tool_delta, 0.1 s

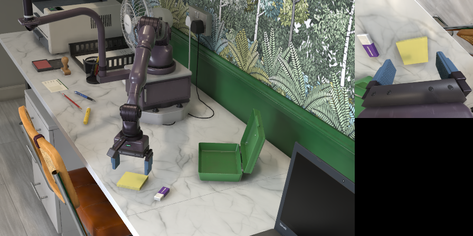R -125 937 1556, 0 100 0, -95 0 30, 94. Camera 996, 1 44 90, 100 -1 0

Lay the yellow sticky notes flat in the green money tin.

R500500516500500500500
